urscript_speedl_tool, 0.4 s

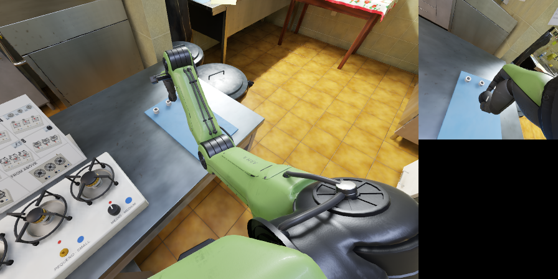R -150 480 561, 0 100 0, -47 0 88, 16, tips 15 24 124, 15 67 125, 7 45 63, -10 43 55. Base. Head -26 54. Camera 672, 0 81 58, 100 0 0

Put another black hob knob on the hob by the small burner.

speedl(in_tool([0.002, 0.000, 0.000, 0.00, 0.00, 0.00]), a=5)
rq_move(252)
set_thumb([0.000, 0.000, 0.000])
set_index([0.000, 0.000, 0.000])
set_middle([0.000, 0.000, 0.000])
set_ring([0.000, 0.000, 0.000])
set_base([-0.176, -0.019, 0.569])
set_head([0.00, 0.00])
